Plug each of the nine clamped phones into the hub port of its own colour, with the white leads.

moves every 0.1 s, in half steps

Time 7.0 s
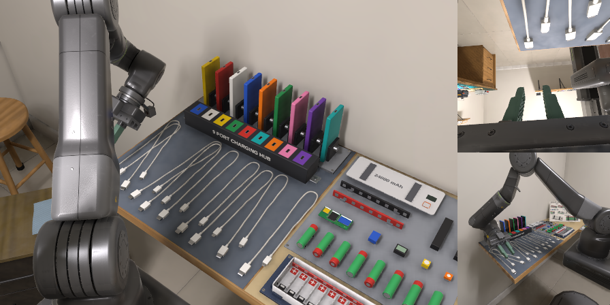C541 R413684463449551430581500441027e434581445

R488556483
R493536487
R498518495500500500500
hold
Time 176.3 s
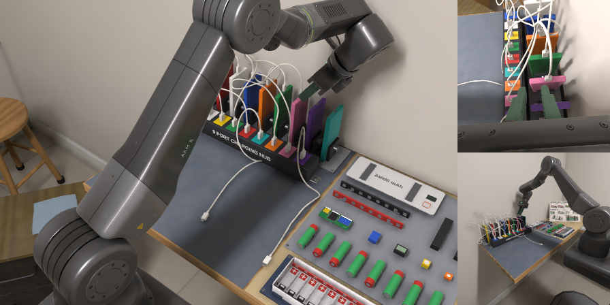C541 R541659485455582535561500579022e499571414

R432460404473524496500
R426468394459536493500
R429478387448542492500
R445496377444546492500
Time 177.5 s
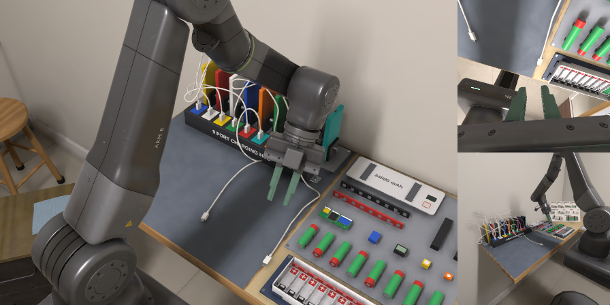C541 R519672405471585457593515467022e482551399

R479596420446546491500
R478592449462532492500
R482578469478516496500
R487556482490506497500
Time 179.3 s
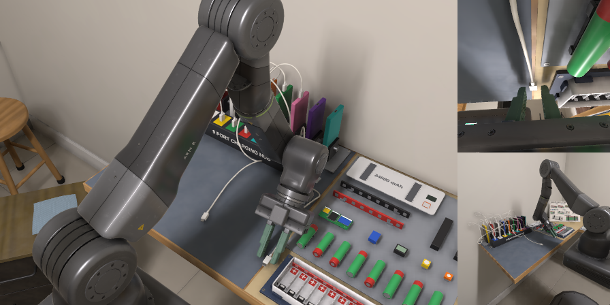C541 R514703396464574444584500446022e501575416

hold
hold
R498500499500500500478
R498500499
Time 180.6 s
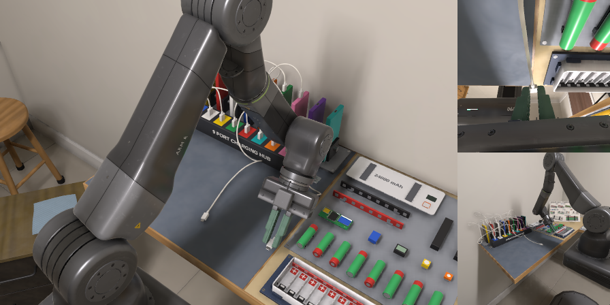C541 R516689399466579449587506451011e495566410

R516388544549466509500
R523398570560460510500
R532416594564456511500
R539434611565454512500
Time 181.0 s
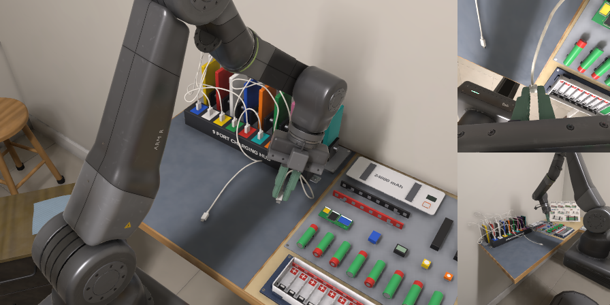C541 R522669415471593477595527487011e483550396

R541444616566454511500
R541448616566456511500
R541448616566456511500
R541450616566456511500
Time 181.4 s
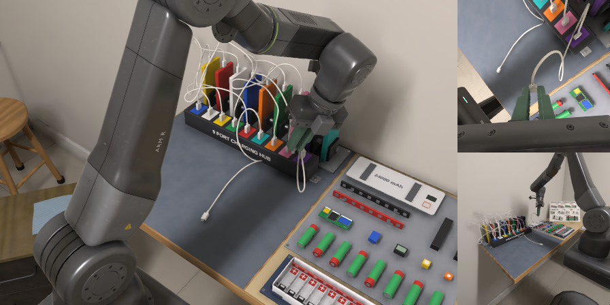C541 R531658440465593512590530533011e484550394

R541452616568454511500
R544458618568454511500
R549468618565456512500
R551492617559462511500
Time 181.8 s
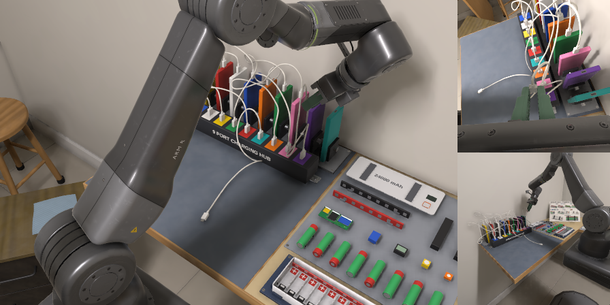C541 R541650465449577538570512570011e496559400

R554516612551468510500
R547534595530480506500
R535544573513492502500
R521542548
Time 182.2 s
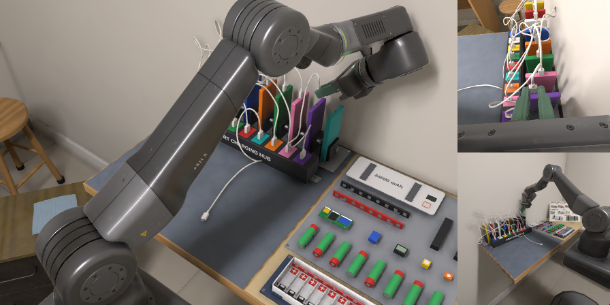C541 R550656484441567544560500580011e510578411

R511538528
R505526512
R501518503
R498508499500502500500
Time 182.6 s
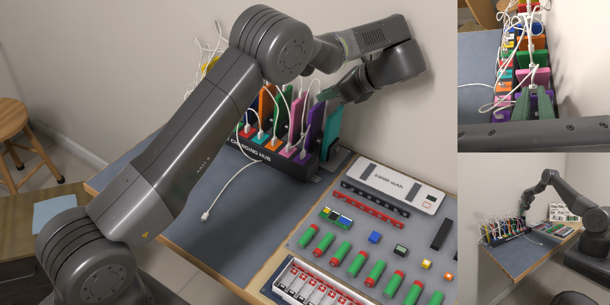C541 R551661486441567545561500580011e512584414

hold
hold
hold
hold
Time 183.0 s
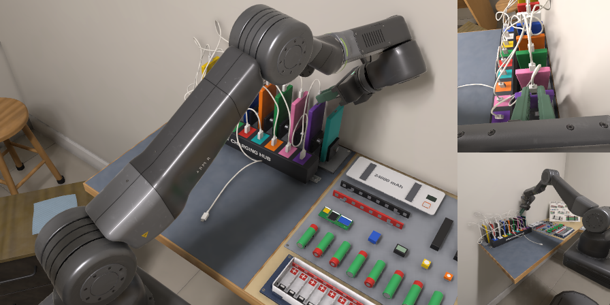C541 R551662486441567545561500579011e512584414

hold
R498506499
R496512500
R496512500
R498508499
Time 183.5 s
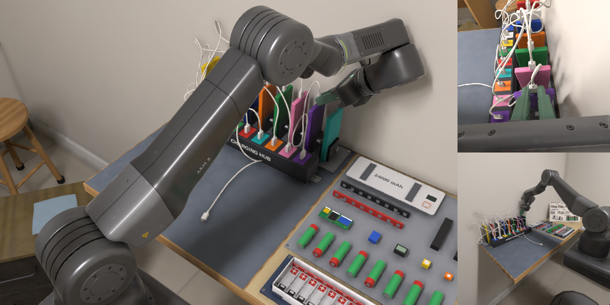C541 R551664486441567545561500579011e512585414

R498508499
R498510499
R498514499
R498520499
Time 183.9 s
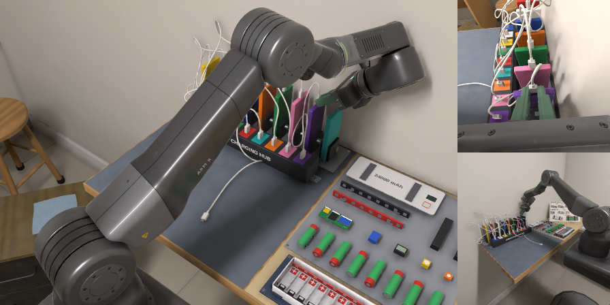C541 R551665486441567546561500579011e513586414

R496522500
R496520500
R496522500
hold
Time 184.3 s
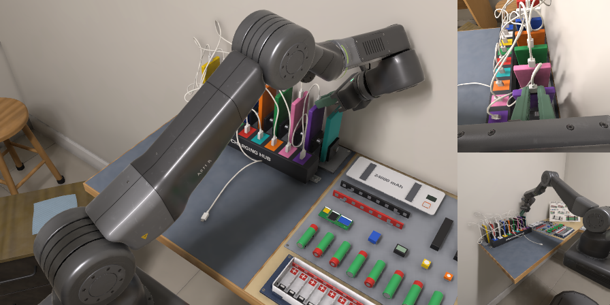C541 R551666486441566546561499579011e514587415

hold
R498512499
R498502499496500498512
R496500498
hold
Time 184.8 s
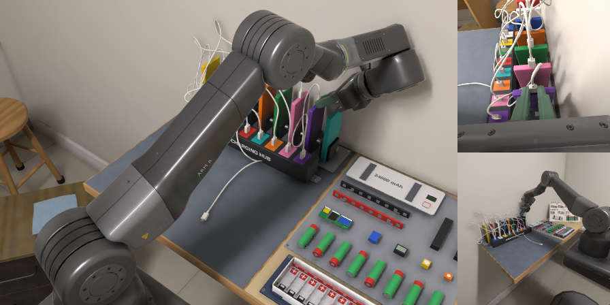C541 R551666486441566546561500579011e513587414

hold
hold
hold
R499496497
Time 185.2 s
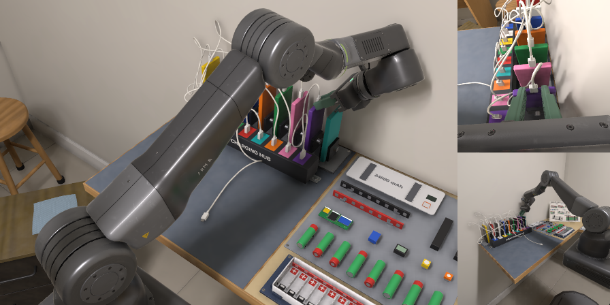C541 R551666486441567545561500579023e513586414

R504488491
R509476482
R497464461
R481458439496500498500
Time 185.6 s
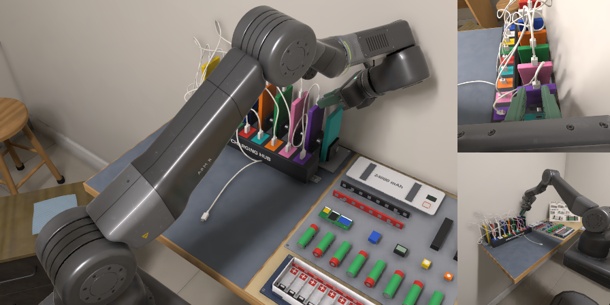C541 R552662482441567545561500579023e513583412

R459456421485508495500
R440460410470516492500
R427466408453522488500
R424474411441528484500
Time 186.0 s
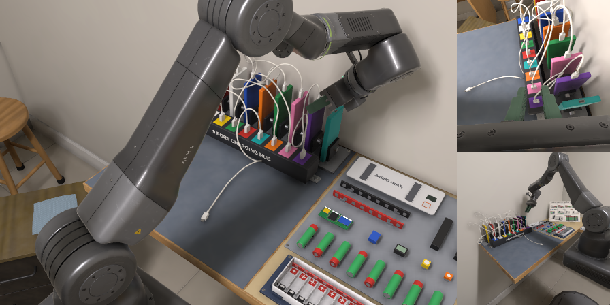C541 R541654464450578537569511571023e499562402

R418488419435530483500
R410502424433532482500
R407520436433532482500
R404532446435532483500
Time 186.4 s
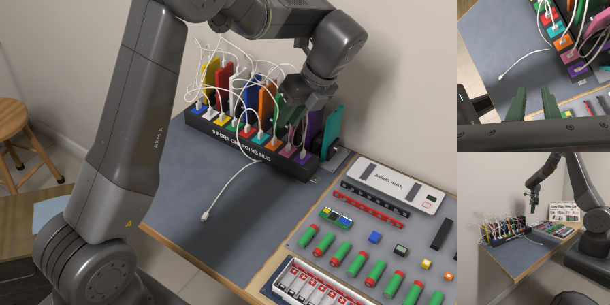C541 R524654448466594506586529543023e480549398

R402540454435532483500
R403542456435532483500
R403542456435532483500
R405544457435532483500
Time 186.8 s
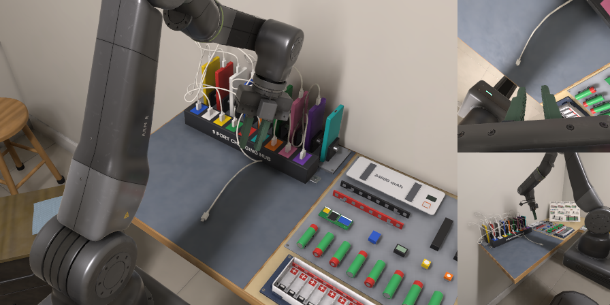C541 R503663438474591468595529507023e470550405

R410552457435532483500
R417562461436532484500
R431578463436532484500
R447586467441530484500
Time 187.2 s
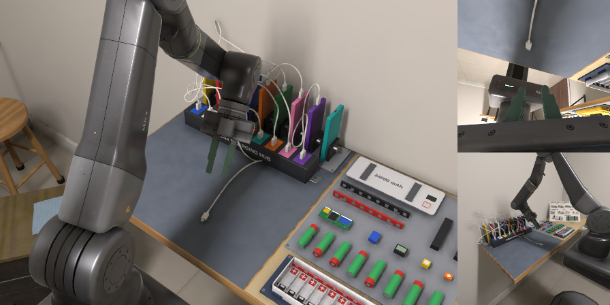C541 R486676430473571435596512474023e467561424

R464582473459520488500
R478570478479512494500
R487550482492506498500
R492534489
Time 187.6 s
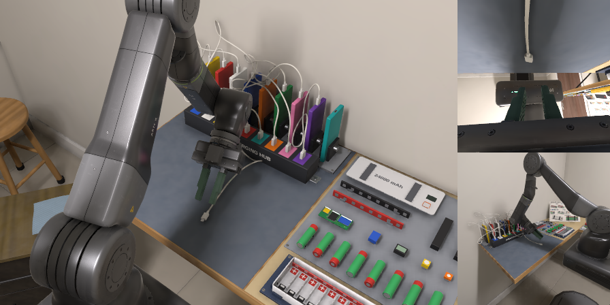C541 R480691426470557424593500463023e469576437

R496516496
hold
R501500498
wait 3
R501498498
hold
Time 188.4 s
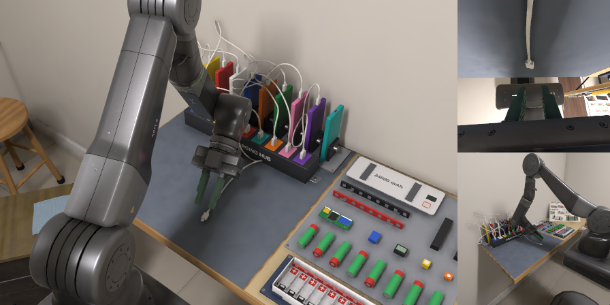C541 R480693425469558424593500463023e470577438

R501500498
hold
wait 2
R498510499500502500500
R498524504500504500500
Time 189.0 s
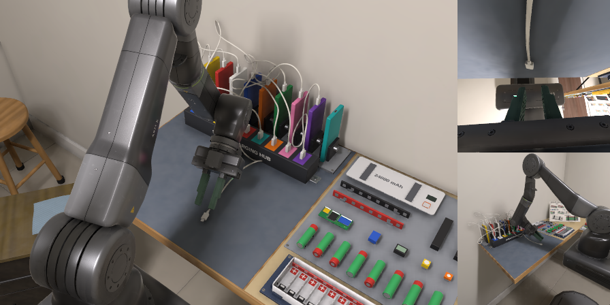C541 R480694425469558424593500462023e470578438

R498534504500504500500
R497534501500504500500
R498526499
R500518500
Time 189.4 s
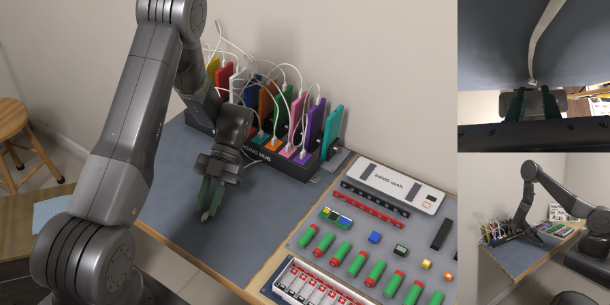C541 R480701426467557425592500460023e472583442

hold
hold
R499498497500500500488
hold
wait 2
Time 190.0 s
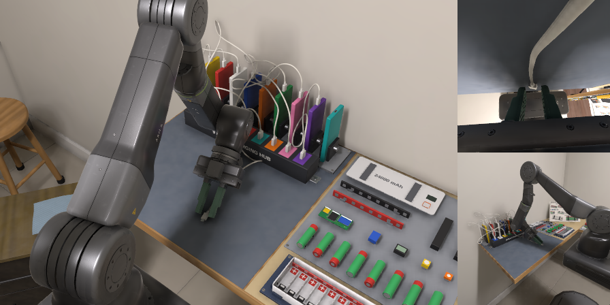C541 R480702426467557425592500460023e472584442

hold
hold
hold
R499502497
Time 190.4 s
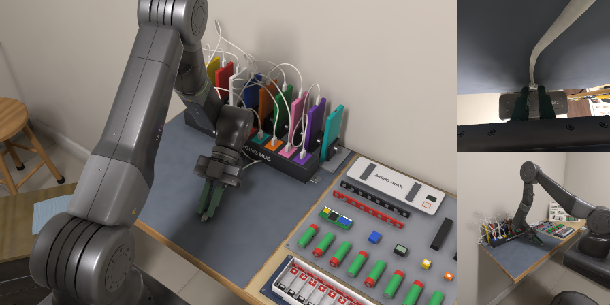C541 R480702426467557425592500460012e472584442

R499504497
R498506499
R500506500
hold
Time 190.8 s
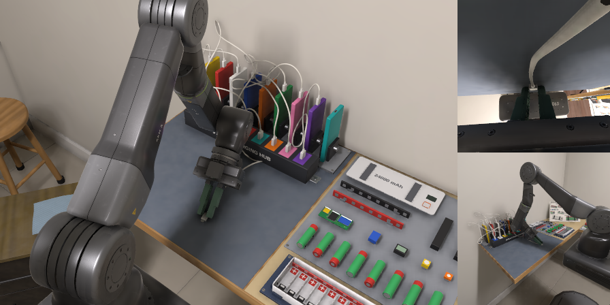C541 R480703426467557425592500460012e472585443

hold
hold
R499500497502500501494
R499500497502500501494
R499500497500500500494
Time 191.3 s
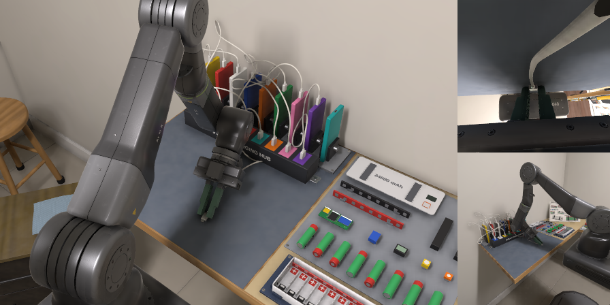C541 R480703426467557425592500460012e472585443

hold
hold
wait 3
R503484499
R504466502503500499500
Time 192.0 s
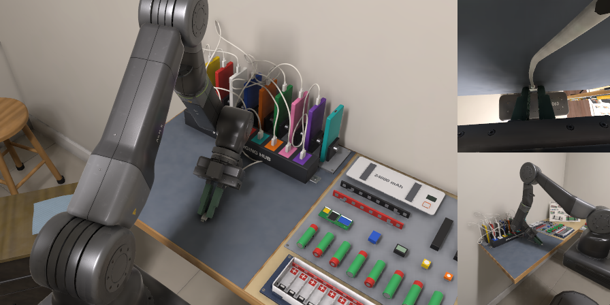C541 R480702427467557425592500460011e472585442

R504444504506496501500
R509424509512492504500
R517406515528482507500
R530396520542474510500
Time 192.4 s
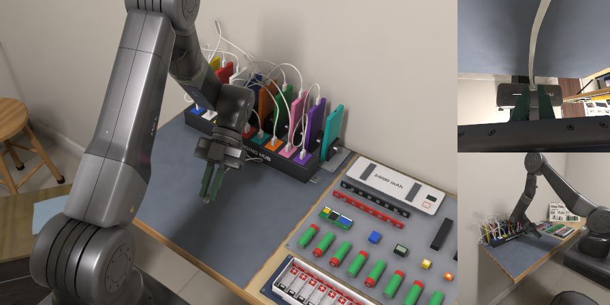C541 R482687429470564429594507466011e469570432

R552402526550468512500
R573416532554466513500
R592434539555464514500
R602446542555464514500
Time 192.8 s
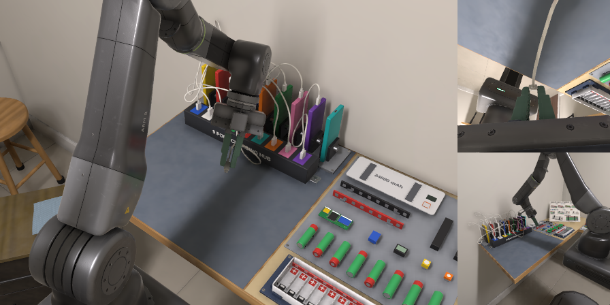C541 R497669436477585453597524496011e468554413

R607452542556462512500
R607454542558462513500
R607454542558464513500
R607456542558464513500
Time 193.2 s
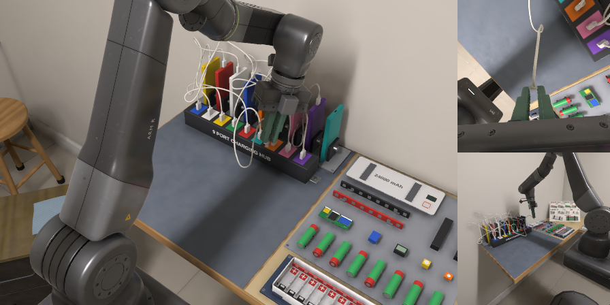C541 R519659446476596485590528533011e476551403

R607456542556464512500
R605458541556464512500
R603466549558464513500
R600478559555464514500
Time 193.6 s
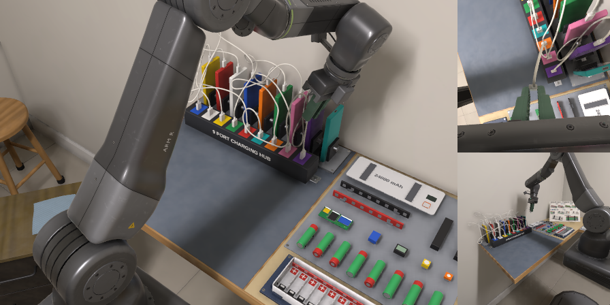C541 R542651455466592517575516565011e490556401

R589500573549468513500
R573520583540476509500
R551534577524486505500
R533538563
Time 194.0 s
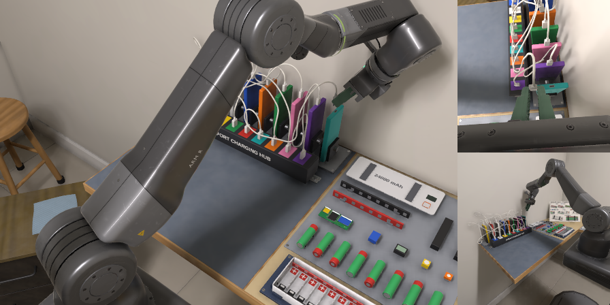C541 R558653470455583534561501579011e508574408

R516536544
R507532526
R502522510
R499514502
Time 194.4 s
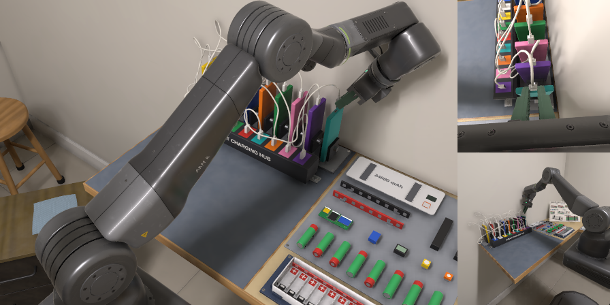C541 R562661478454582535561500580011e512582412

hold
hold
hold
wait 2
R496498500
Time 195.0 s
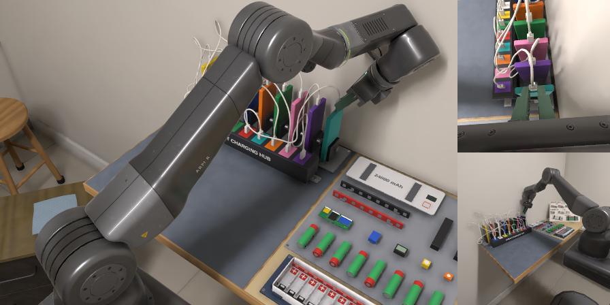C541 R562662478454582535561500579011e512583413

hold
R496498500
hold
hold
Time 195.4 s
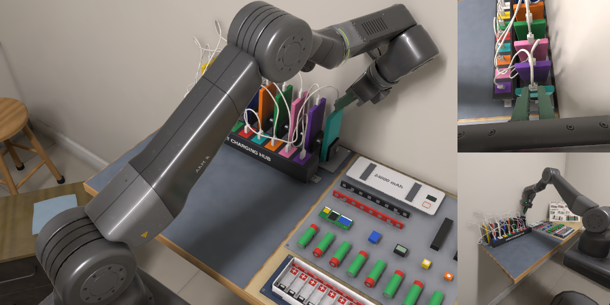C541 R561662478454582535561500579011e511582413

R497504501
R497510501
R497512501
R497510501
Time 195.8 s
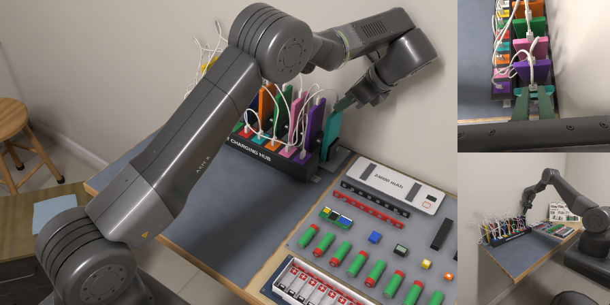C541 R561664478454582535561500580011e512583413

R497508501
R497510501
R497514501
R497520501
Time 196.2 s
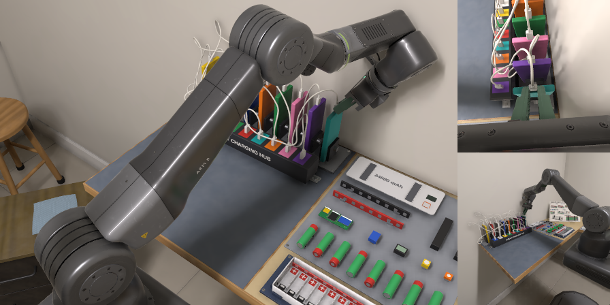C541 R562665478454582535561500580011e512584413

R497524501
R497522501
hold
hold
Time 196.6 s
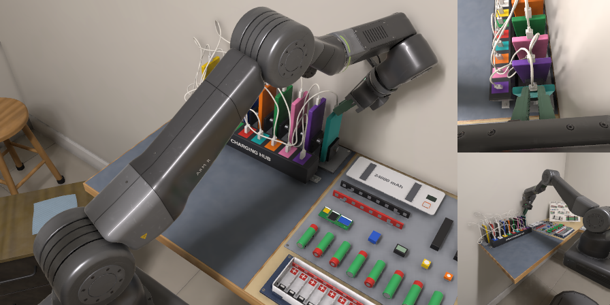C541 R562666478453581536561499580011e513585413

R496512500
R497502501497500496529
R496500500
hold
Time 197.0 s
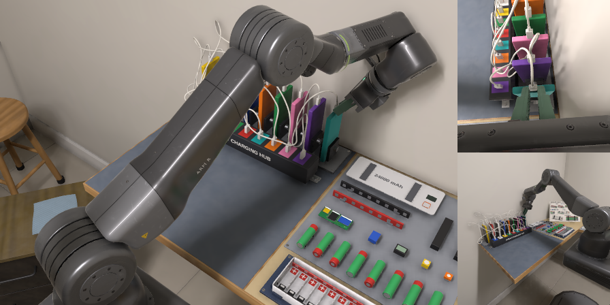C541 R562666478454582535560500580015e512584413

hold
hold
hold
R499496497
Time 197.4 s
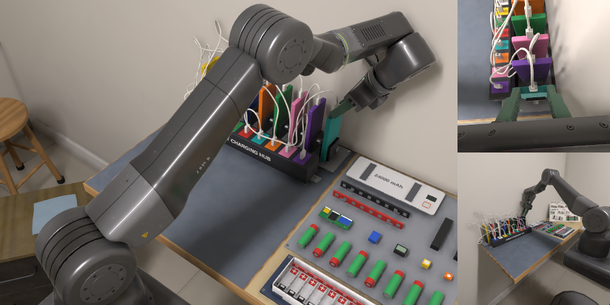C541 R561666479455582535561500580040e512584413

R505488494
R507478486
R502464470
R492454454
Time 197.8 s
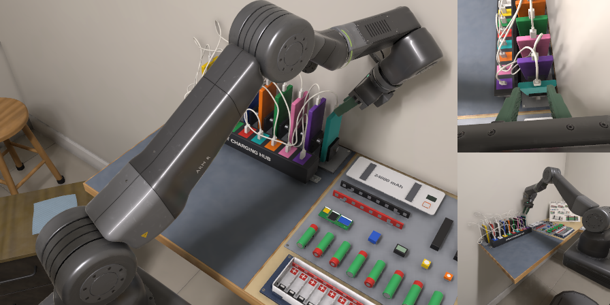C541 R562660474455582535561500580040e512581411

R473448437
R455446429
R445448426
R443452427
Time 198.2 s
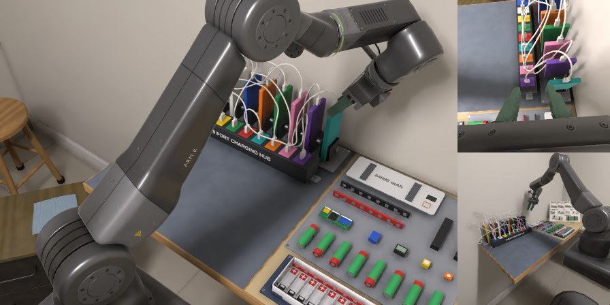C541 R554650459455582535561499579040e504566401

R449460437
R459466448
R470476463
R478482473
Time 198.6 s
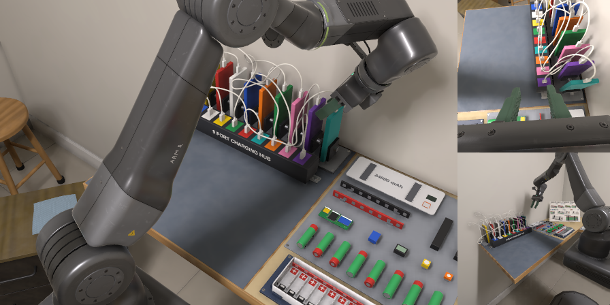C541 R546644450455582535561499579040e496556393

R484488483
R490494488
R496496496
hold
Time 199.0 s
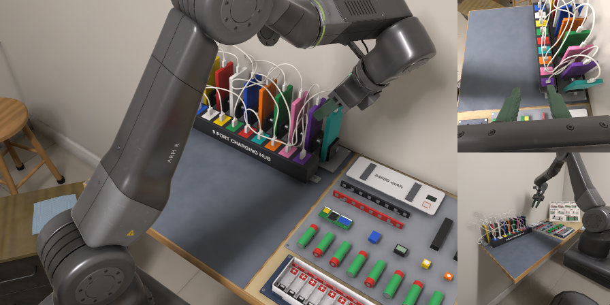C541 R545642447455582535561499580040e494554391

hold
R496498498
hold
hold
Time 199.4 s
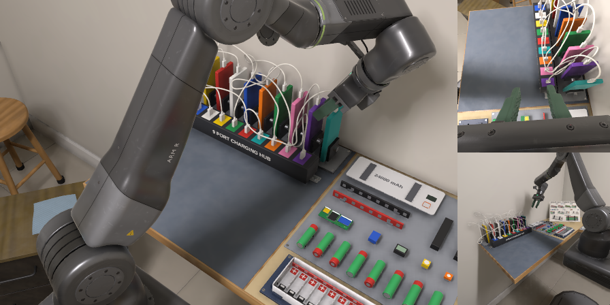C541 R544642447455582535561500580040e494554391

hold
hold
hold
hold
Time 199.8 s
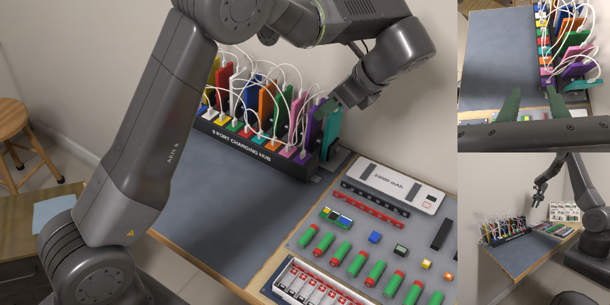C541 R544642447455582535561500580040e494554391

done
